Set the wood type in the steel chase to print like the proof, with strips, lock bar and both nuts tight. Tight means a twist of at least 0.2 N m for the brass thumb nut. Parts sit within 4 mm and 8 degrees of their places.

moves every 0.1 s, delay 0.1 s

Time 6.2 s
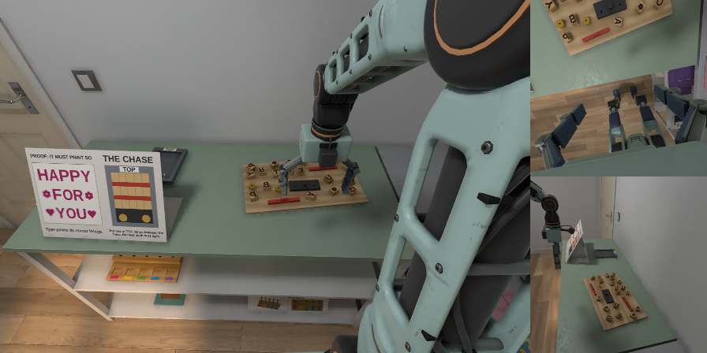C545 R530620360500600501600500503138e533503285

hold
B505502498
B517506494
B532510489
B543514485
B548515484
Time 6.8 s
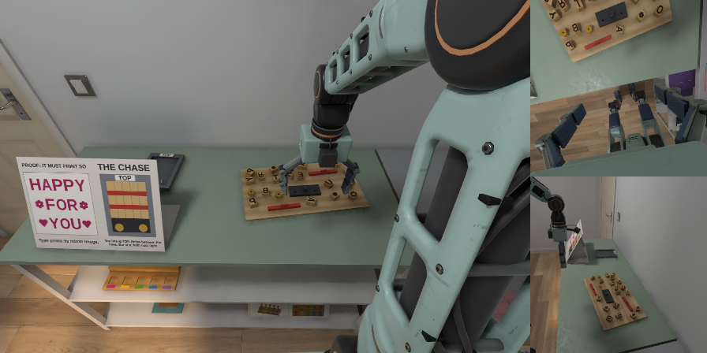C544 R530620360500600501600500503138e534503283

B545514485
B535511488
B519506493
hold
hold
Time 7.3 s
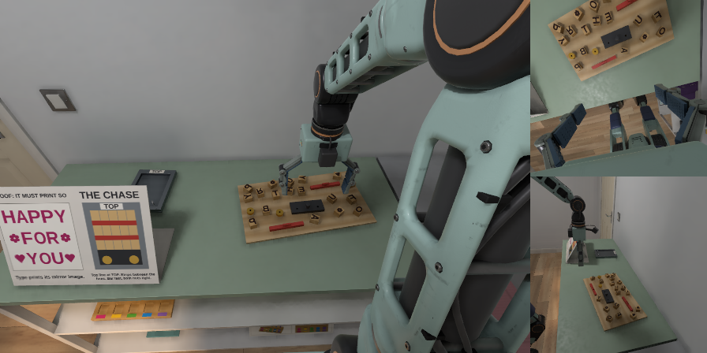C545 R531620360500600501600500503138e534503284

hold
hold
hold
hold
R501505511500500500494
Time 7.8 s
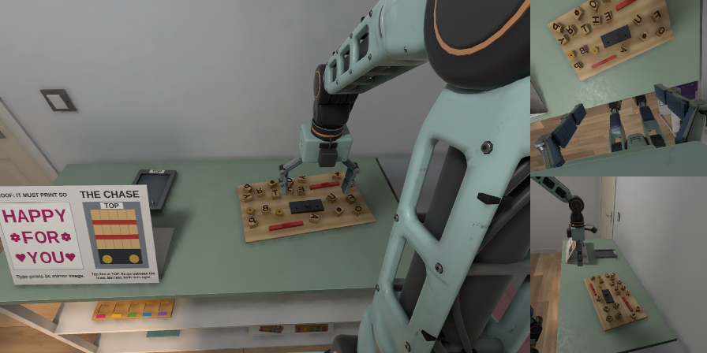C545 R530620360500600501600500503138e533503285

R502511524500501500460
R503517537500502500460
R503520546501502500460
R503523552501503500460
R504525556501504500460
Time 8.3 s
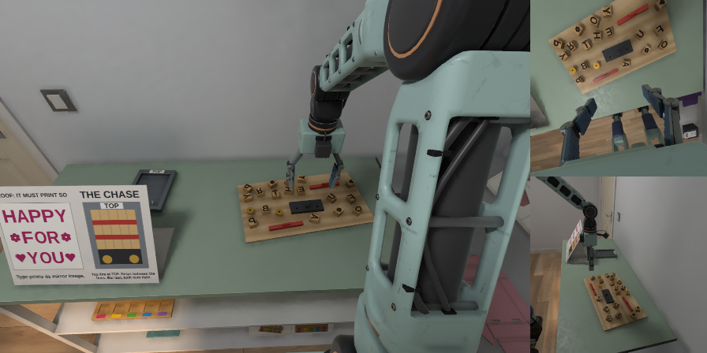C545 R532628377500600501600500500092e534509300

R504527558502504500460
R504528558502504500472
R504529556502504500500
R504530556502504500500
R503533555502504500500
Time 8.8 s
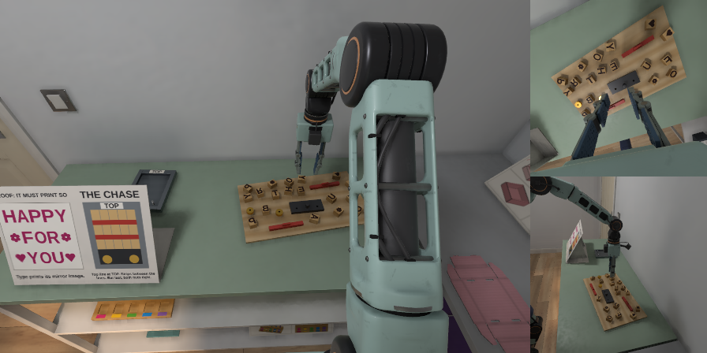C545 R534643408500600501600500492042e535530326

R503535553503503500500
R502536546503503500500
R502537539502503500500
R501534525
R501528512
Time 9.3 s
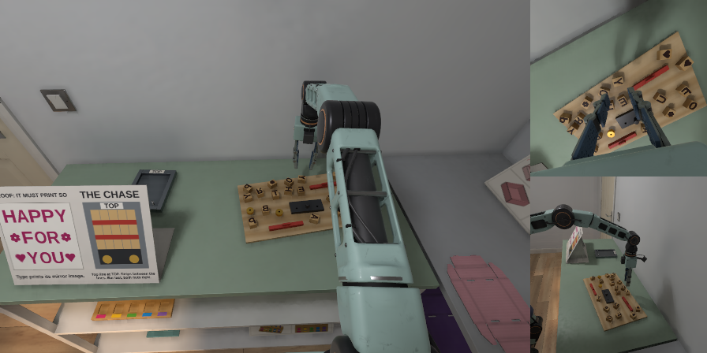C545 R536662431500600502599500487042e535564345

R500515505
R500505502
hold
hold
hold
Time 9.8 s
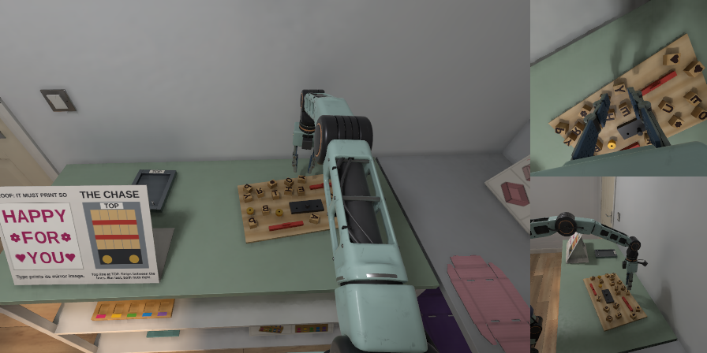C545 R536667433500600503599501487042e534572347

R500506499
R501512498
R501515498500501500500
R501515499
R501516499
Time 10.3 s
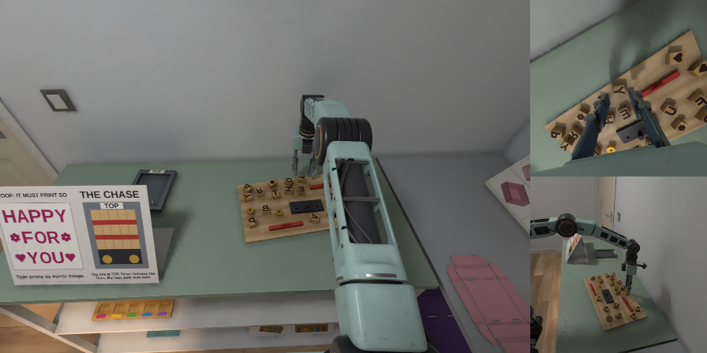C545 R536671433500600503599501486042e535573347

R501517500
R500513501
R500507501
R500502500
R500500500
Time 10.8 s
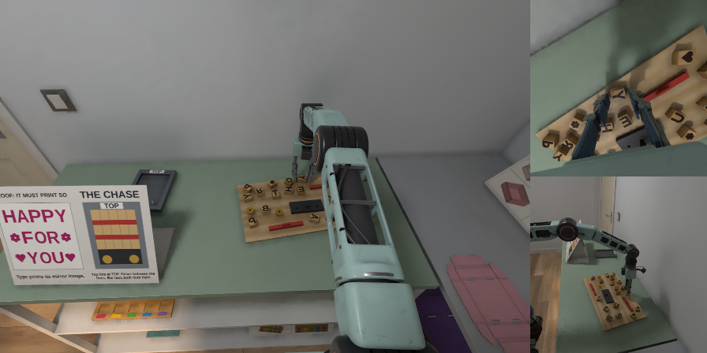C545 R536678433500600503599501486042e535578348

hold
R500500500499500500480
hold
R500500500500500500500
hold
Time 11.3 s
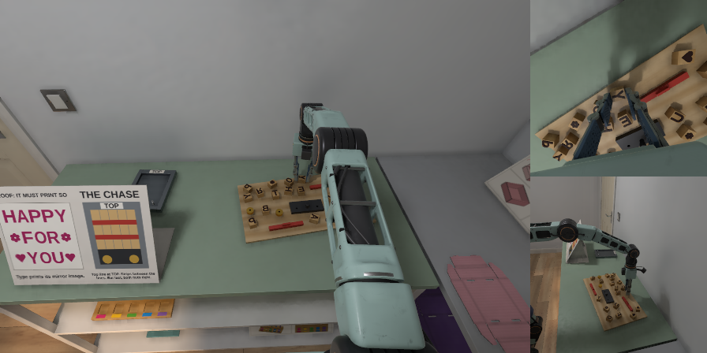C545 R536678433500600502599500486029e535579348

hold
hold
hold
R500500500500500500504
hold
hold
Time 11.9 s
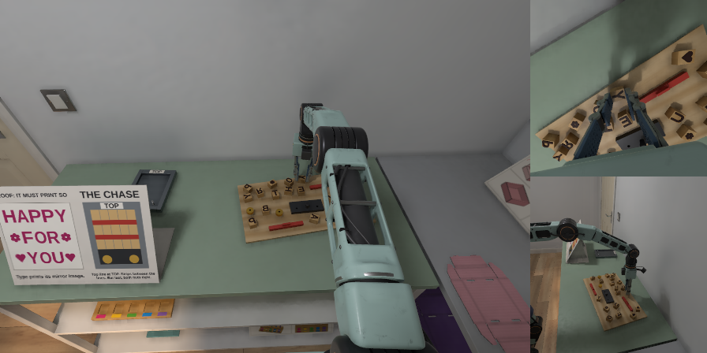C545 R536678433500600503599500486029e535579348

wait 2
R500493500
R500485500
R500475500
R500471500
R500473500
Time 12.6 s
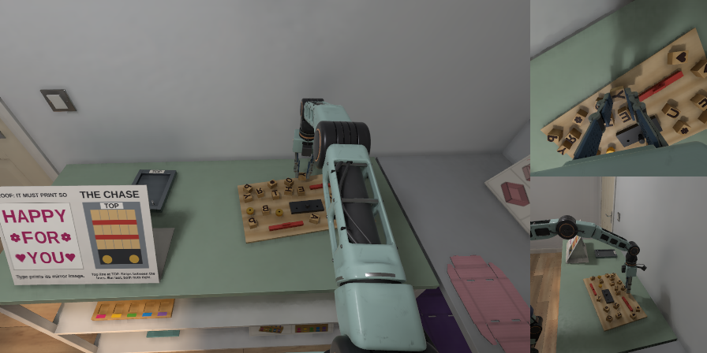C545 R536673433500600503599500486029e535575348

R500481500
R500491500
hold
hold
R500500500
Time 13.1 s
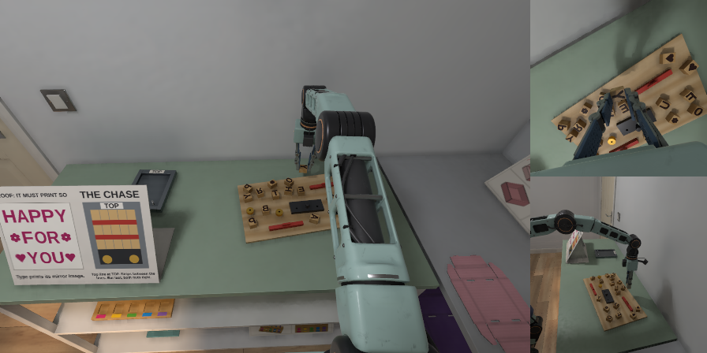C545 R536664433500600503599500486029e535570347

hold
B500502500
B500505500
B500509500
B500513500
B501516500
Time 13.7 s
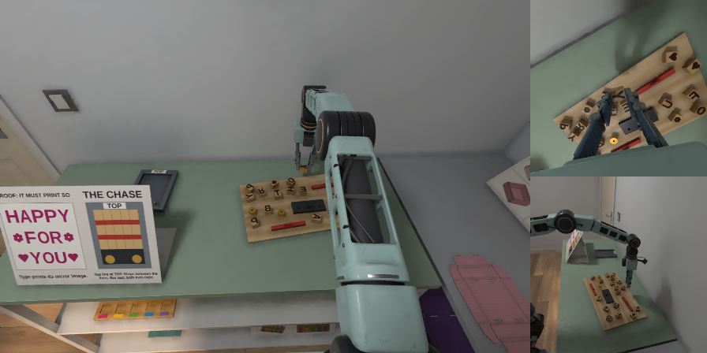C545 R536664433500600503599501486029e535570347

B501519500
B501523500
B501526500
B502529500
B502531500
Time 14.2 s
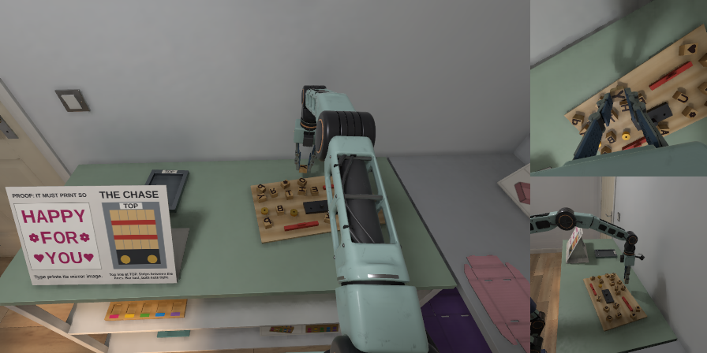C545 R536664433500600503599501486029e536570347

B502534500
B502535500
B502537500
B502537500
B502538499
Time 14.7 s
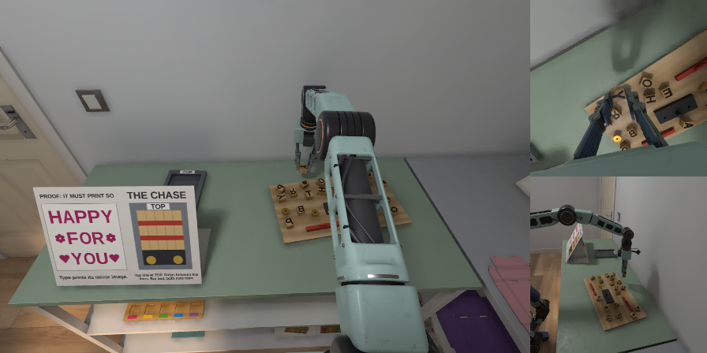C545 R536664433500600503599500486029e537570346

B502539499
B502540500
B502539500
B502537500
B502537500
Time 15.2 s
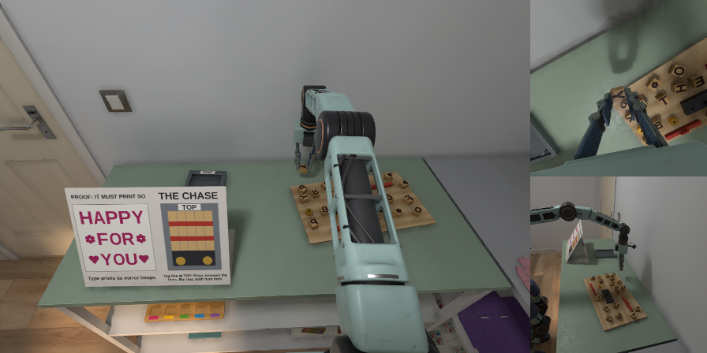C545 R536664433500600503599500486029e537570347

B502536500
B501534500
B501532500
B502529500
B502527500
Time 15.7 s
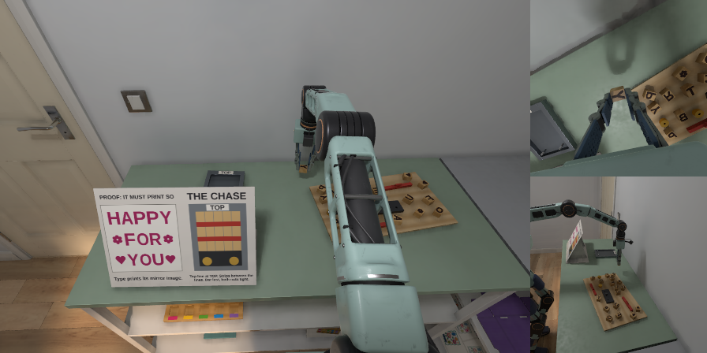C545 R536664433500600503599500486029e536570347

B501524500
B501521500
B501517500
B501514500
B500511500
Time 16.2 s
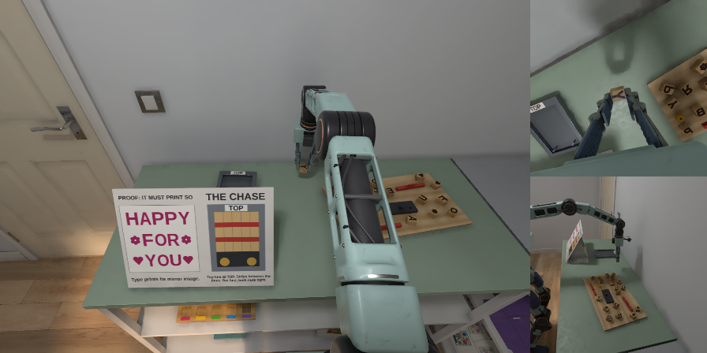C545 R536664433500600503599500486029e536570346

B500507500
hold
hold
R488500497500497500500
R473500494500493500500
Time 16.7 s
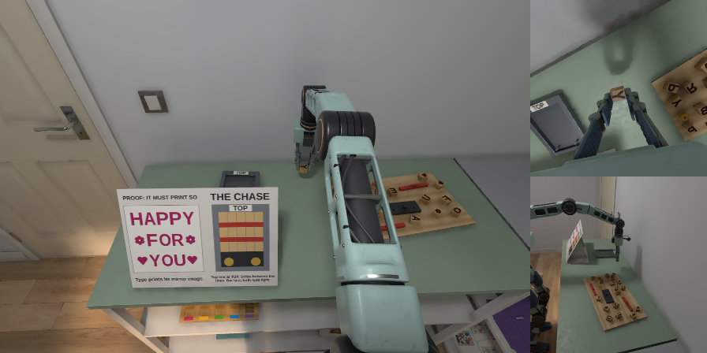C545 R536664433500600503599500486029e535570347

R459500491500481500500
R451500489499469500500
R444500487499460500500
R439500486499455500500
R438501486499453500500
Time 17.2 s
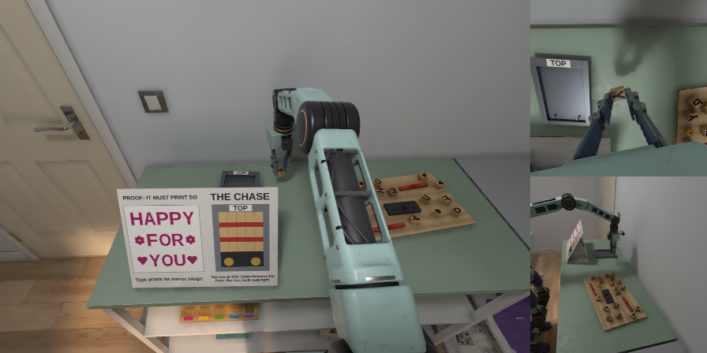C545 R511664427499600502593500537029e526564345

R438502486499453501500
R439503486500453502500
R440503486500454502500
R443505487500458501500
R448508489500465501500
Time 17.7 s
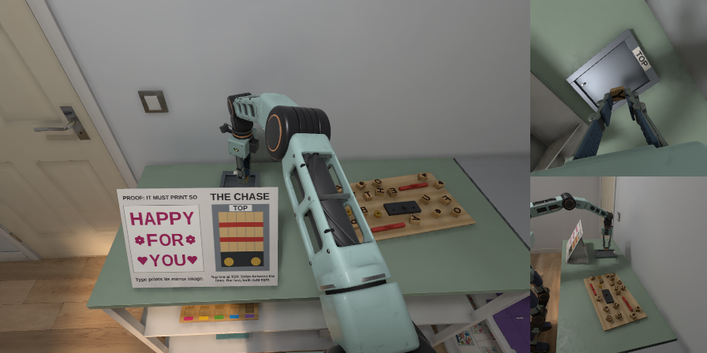C545 R478665420498600500531501595029e513566343

R463513493501479501500
R478515495501490501500
R491510498
hold
R500500500
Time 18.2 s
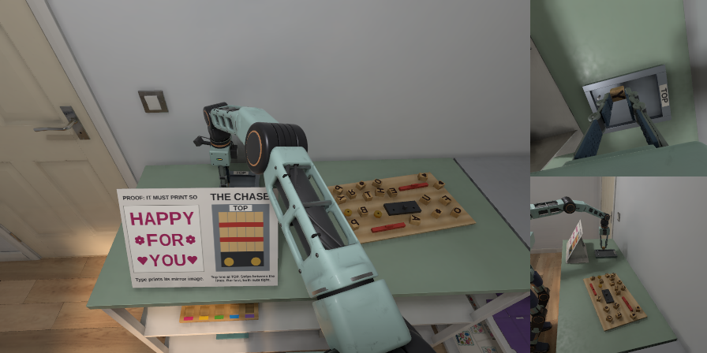C545 R463671417497600500504500600029e504573343

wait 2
R501503500
R502506500499500499500
R502510500
R500513500
R500513500
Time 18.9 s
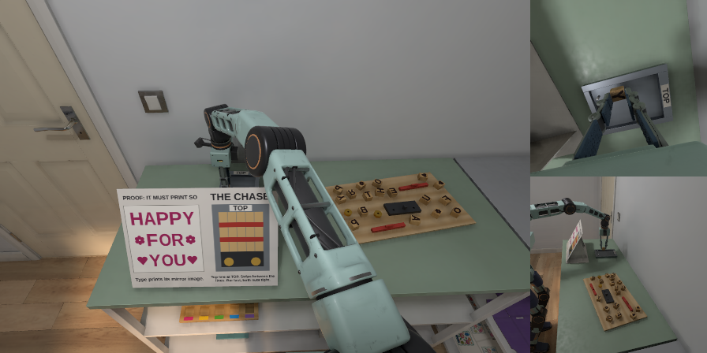C545 R464673416498600499504501600029e504576343

R500512500
R500508500
R499504500
hold
R500501500
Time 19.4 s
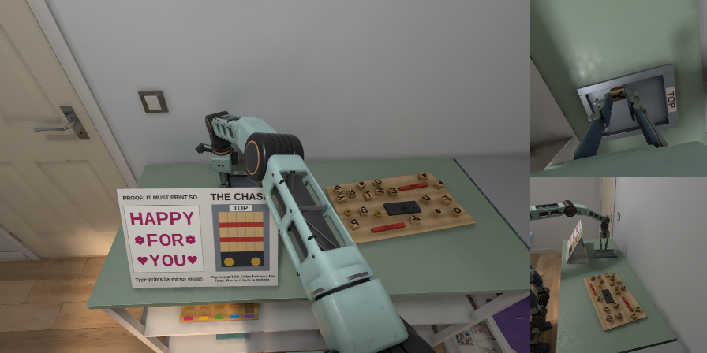C545 R464679416498600499504501600029e503579343

hold
hold
R500500500500500500514
R500500500500500500505
hold
hold
